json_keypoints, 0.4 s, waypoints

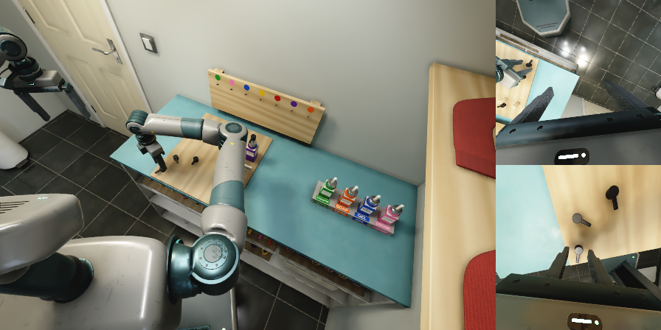R 576 21 57, -1 -1 -100, -80 -60 1, 47. L 640 291 306, 0 0 -100, 0 100 0, 128. Base. Camera -26 -279 894, 56 -9 -82, -11 -99 4
{"right": {"points": [577.3, 22.1, 177.1, 603.2, 41.3, 56.7, 549.6, 1.2, 57.4]}, "left": {"points": [640.4, 291.1, 426.3, 640.1, 365.0, 306.2, 640.3, 217.0, 306.4]}, "base": [0.0, 0.0, 0.000]}

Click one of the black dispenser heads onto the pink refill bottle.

{"right": {"points": [577.5, 19.6, 144.9, 604.0, 39.1, 24.7, 550.1, -1.0, 25.1]}, "left": {"points": [640.4, 290.8, 426.4, 640.2, 364.7, 306.3, 640.3, 216.7, 306.4]}, "base": [0.0, -0.1, 0.000]}
